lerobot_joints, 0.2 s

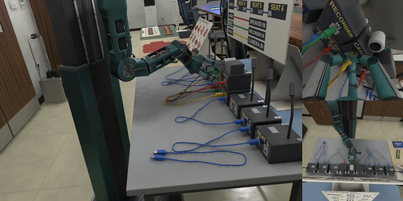R joints -62 -7 109 15 -57 71, 317 368 116, 73 43 -53, 67 -61 42, 4, tips 0 -15 151, 2 1 146, -13 7 151. Torso joints 738. Base. Camera 631 -683 508, -50 75 -43, 85 51 -10
{"j1.pos": -62.4, "j2.pos": -7.2, "j3.pos": 108.9, "j4.pos": 15.4, "j5.pos": -56.9, "j6.pos": 70.5, "grip.pos": 3, "thumb_x.pos": 0.0, "thumb_y.pos": -14.9, "thumb_z.pos": 150.7, "index_x.pos": 1.9, "index_y.pos": 1.1, "index_z.pos": 146.0, "middle_x.pos": -12.6, "middle_y.pos": 7.3, "middle_z.pos": 151.0, "t1.pos": 737.6, "forward.pos": 0.0, "left.pos": 0.0, "turn_left.pos": 0.0}

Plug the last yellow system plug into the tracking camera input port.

{"j1.pos": -60.6, "j2.pos": -4.7, "j3.pos": 107.9, "j4.pos": 17.2, "j5.pos": -60.6, "j6.pos": 70.1, "grip.pos": 10, "thumb_x.pos": -2.0, "thumb_y.pos": 12.1, "thumb_z.pos": 133.0, "index_x.pos": -8.5, "index_y.pos": -5.6, "index_z.pos": 138.7, "middle_x.pos": 17.4, "middle_y.pos": -18.7, "middle_z.pos": 122.1, "t1.pos": 737.5, "forward.pos": 0.2, "left.pos": 0.0, "turn_left.pos": 0.0}
